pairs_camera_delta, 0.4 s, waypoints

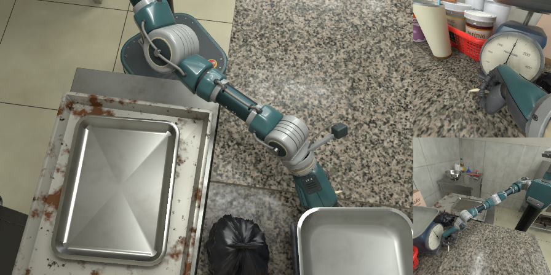R 296 138 954, 49 26 83, 21 89 -40, 0, tips 18 38 107, 19 50 108, 6 44 71, -10 41 63, -21 40 57. Camera 1013, 0 -33 -94

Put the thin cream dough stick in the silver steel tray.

position x=-136 y=-47 z=-16 rotation rx=+0.4 ry=-2.6 rz=-7.6 grip=+1 thumb thumb_x=+0 thumb_y=+2 thumb_z=-1 index index_x=+1 index_y=-2 index_z=-1 middle middle_x=+0 middle_y=+0 middle_z=+0 ring ring_x=+0 ring_y=+0 ring_z=+0 little little_x=+0 little_y=-1 little_z=+0
